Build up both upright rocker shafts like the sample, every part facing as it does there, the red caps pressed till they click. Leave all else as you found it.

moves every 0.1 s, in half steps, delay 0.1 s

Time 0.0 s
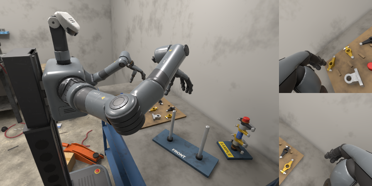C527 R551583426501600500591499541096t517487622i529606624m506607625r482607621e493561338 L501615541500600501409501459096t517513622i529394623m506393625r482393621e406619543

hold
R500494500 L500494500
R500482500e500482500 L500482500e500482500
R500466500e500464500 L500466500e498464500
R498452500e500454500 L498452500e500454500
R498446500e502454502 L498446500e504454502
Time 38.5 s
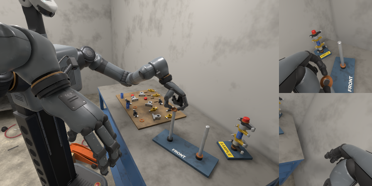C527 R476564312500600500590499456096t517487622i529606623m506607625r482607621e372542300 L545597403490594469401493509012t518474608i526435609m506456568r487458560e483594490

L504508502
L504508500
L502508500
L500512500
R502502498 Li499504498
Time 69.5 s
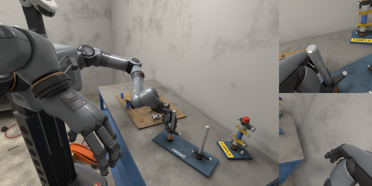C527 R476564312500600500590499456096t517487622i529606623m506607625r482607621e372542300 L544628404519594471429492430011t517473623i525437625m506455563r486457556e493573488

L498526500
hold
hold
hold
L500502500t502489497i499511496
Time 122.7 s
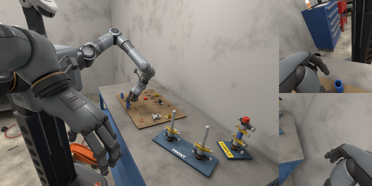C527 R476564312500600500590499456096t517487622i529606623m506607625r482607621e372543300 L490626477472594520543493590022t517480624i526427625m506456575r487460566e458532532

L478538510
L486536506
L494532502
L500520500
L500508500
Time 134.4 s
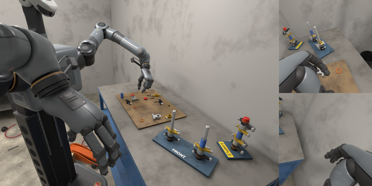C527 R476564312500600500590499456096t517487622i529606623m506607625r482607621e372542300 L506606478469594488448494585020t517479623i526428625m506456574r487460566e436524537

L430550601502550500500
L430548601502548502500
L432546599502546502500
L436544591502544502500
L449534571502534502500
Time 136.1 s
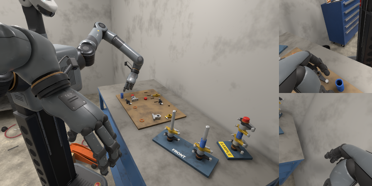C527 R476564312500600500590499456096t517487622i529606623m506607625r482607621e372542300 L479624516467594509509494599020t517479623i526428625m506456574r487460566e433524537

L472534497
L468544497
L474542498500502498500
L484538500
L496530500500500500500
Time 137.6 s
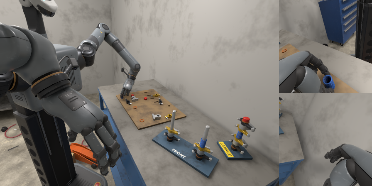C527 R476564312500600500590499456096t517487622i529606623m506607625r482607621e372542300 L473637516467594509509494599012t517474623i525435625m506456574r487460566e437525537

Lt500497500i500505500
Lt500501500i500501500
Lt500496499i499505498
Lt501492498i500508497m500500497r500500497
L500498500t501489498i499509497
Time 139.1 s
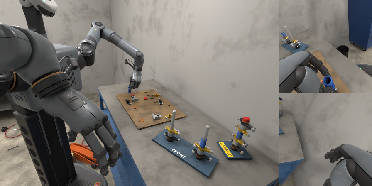C527 R476564312500600499590499456096t517487622i529606623m506607625r482607621e372542300 L490613492466594497474493596008t516472623i525439625m506456566r487459558e429523537

L574464401500454500500
L574464399498454498500
L576464399498454498500
L574466401500456500500
L572464399500456500500
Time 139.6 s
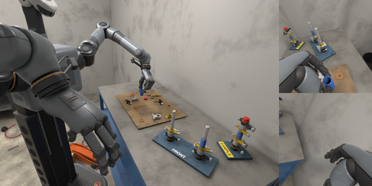C527 R476564312500600499590499456096t517487622i529606623m506607625r482607621e372542300 L511603465469594484437492577008t516472623i525439625m506456563r487458557e440523536

L572464397498456498500
L572464397498456498500
L572464397498454498500
L574464397500454498500
L574466397500454498500t503490498m500499500r500499499e597552452
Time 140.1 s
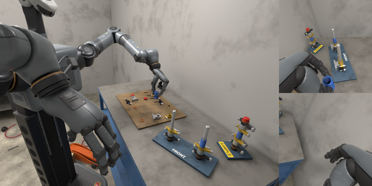C527 R476564312501600499590499456096t517487622i529606623m506607625r482607621e372542300 L530593437478594473411492545008t516472623i525439625m506456563r487458557e459529531

L572468401500456498500e595546438
L564468407500460498500e587540428
L549478427500468498500e565528437
L533486451500478498500
L516494478
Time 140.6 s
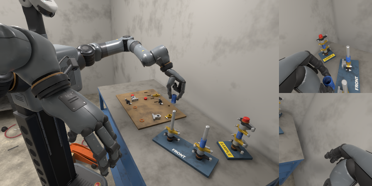C527 R476564312500600500590499456096t517487622i529606623m506607625r482607621e372542300 L547585414489594467401493512008t516471624i525439625m506455563r486457556e482541515

L506498496500496498500
hold
hold
L490504484
L481508470
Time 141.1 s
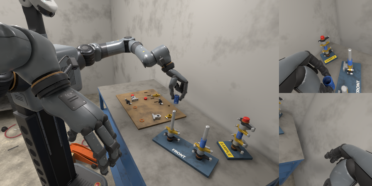C527 R476564312500600499590499456096t517487622i529606623m506607625r482607621e372542300 L548584412491594467401494509008t516472624i525439625m506455563r486457556e484542512

L479508464
L481508468
L490510480500502502500
L500514494
L506516500500500500500
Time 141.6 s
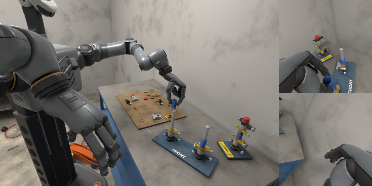C527 R476564312500600500590499456096t517487622i529606623m506607625r482607621e372542300 L544587405490594467401493509008t516472624i525439625m506455563r486457556e487544508

L506516502
L506514500
L504512498
L500512500
L498512502
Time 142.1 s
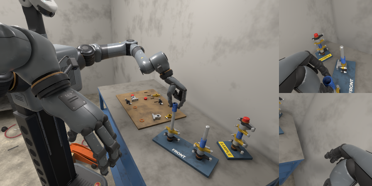C527 R476564312500600500590499456096t517487622i529606623m506607625r482607621e372542300 L545591405490594467401493509008t516472624i525439625m506455563r486457556e488546507

hold
L498502500
hold
hold
L498520500
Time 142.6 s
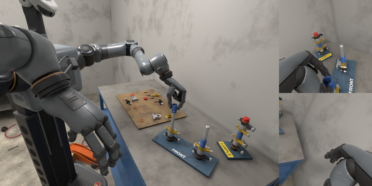C527 R476564312500600500590499456096t517487622i529606623m506607625r482607621e372542300 L545592405491594467401493509008t516471624i525439625m506455563r486457556e488546508

L498544502
L500562502
L498574502
L498576502e504528496
L498572502e502524496
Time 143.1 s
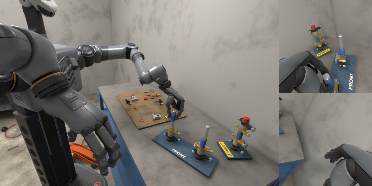C527 R476564312500600500590499456096t517487622i529606623m506607625r482607621e372542300 L545606405490594467401493509008t517471624i525438625m506455563r486457556e488552507

L498558502
L498538502
L498518502
hold
hold
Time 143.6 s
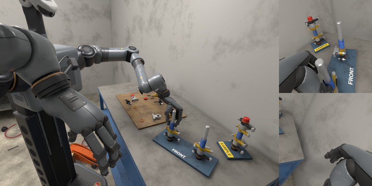C527 R476564312500600500590499456096t517487622i529606623m506607625r482607621e372542300 L545617405490594467401493509008t517471624i525438625m506455563r486457556e489556506

L498502502t502493498i499508497
L498504502t501498499i500503499
Lt500501500i500499500
Lt500502500
L500500502t500502500i500499500
L500496500t500503500i500498500
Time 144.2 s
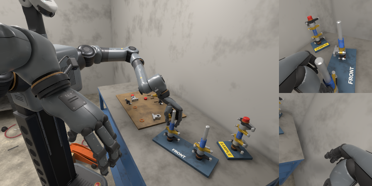C527 R476564312500600500590499456096t517487622i529606623m506607625r482607621e372542300 L545618405490594467401493509011t517472623i525435625m506455563r486457556e489557507

L500476500t500505500i501494499m500500502r500501502
L502454506t500508500i501491499m500501506r500501505
L509448532t500506500i501493500m500502507r500501505
L517454562i500497500m500501507r500501505
L520468590500506500500m500500505r500501505
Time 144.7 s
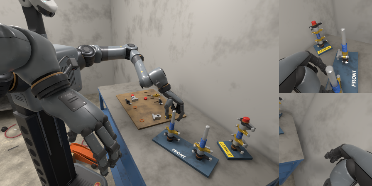C527 R476564312500600500590499456096t517487622i529606623m506607625r482607621e372542300 L546609409491594467401493509022t517480623i526426625m506457570r487458561e487553509

L520482610502514500500m500499504r500501504
L514502622504528498500r500501503
L504516624506540498500
L500524624506544496500
L500526624506544494500
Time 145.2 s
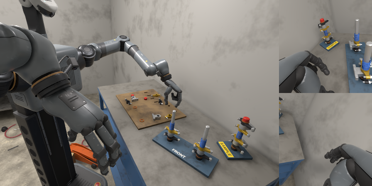C527 R476564312500600500590499456096t517487622i529606623m506607625r482607621e372542300 L550609440484595473406494532023t517481623i526427625m506456574r487460566e474542524

L500528622508544496500
L500528622508546496500
L498528624506548496500
L496528626504548494500
L494528626504550494500
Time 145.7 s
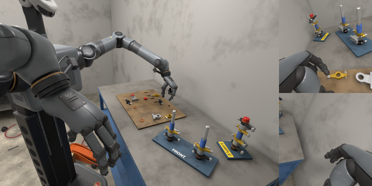C527 R476564312501600500590499456096t517487622i529606623m506607625r482607621e372542300 L550616474480597486427495568023t517481623i526427625m506456575r487460566e465537529

L494530628504550494500
L494530628504550492500e524522490
L494532628504550492500e530532485
L496526622504548492500
L494530618504544494500
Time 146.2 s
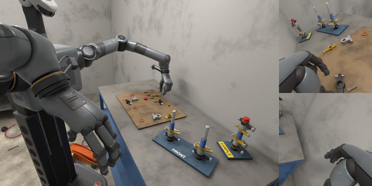C527 R476564312501600500590499456096t517487622i529606623m506607625r482607621e372542300 L548624509484599496464497593023t517481623i526427625m506456575r487460566e469542528

L496524596502536496500
L497516566502524496500
L499508536502514498500
hold
hold
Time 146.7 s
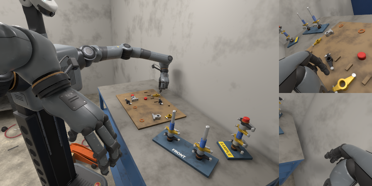C527 R476564312500600499590499456096t517487622i529606623m506607625r482607621e372542300 L548629528487599500487498599023t517481623i526427625m506456575r487460566e478555521

L500500500
hold
L490514500
L476528498500502500500
L470536499
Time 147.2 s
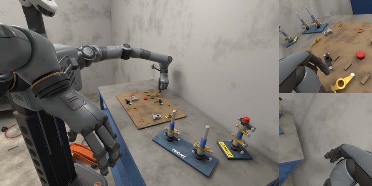C527 R476564312500600500590499456096t517487622i529606623m506607625r482607621e372542300 L546631528487599501487498599023t517481623i526427625m506456575r487460566e477555522

L474538498
L484536498
L496530498
L500520498
hold
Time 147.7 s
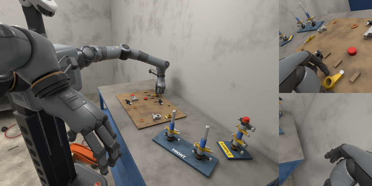C527 R476564312500600500590499456096t517487622i529606623m506607625r482607621e372542300 L542640528487599500488498599023t517481623i526427625m506456575r487460566e475556524

hold
hold
hold
Lt500496500i500503500
Lt500495500i500504500
hold
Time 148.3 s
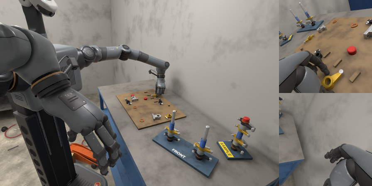C527 R476564312500600500590499456096t517487622i529606623m506607625r482607621e372542300 L542641528487599501488498599022t517480623i526427625m506456575r487460566e475557524

Lt500496500i500504500
Lt500497500i500504500
Lt500497500
Lt500496500i500504500
Lt500499500i500501500
